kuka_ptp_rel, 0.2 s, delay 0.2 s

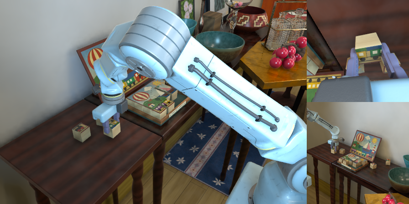R joints -35 50 -49 100 30 61 126, 585 35 53, 0 0 -100, -6 100 0, 38. Torso joints 540. Base. Camera 104 513 595, 47 -68 -57, -82 -58 1

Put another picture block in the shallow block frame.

PTP_REL {A1 6.21, A2 -4.57, A3 5.79, A4 1.84, A5 -5.62, A6 -3.08, A7 -19.60}
GRIP(0.0)
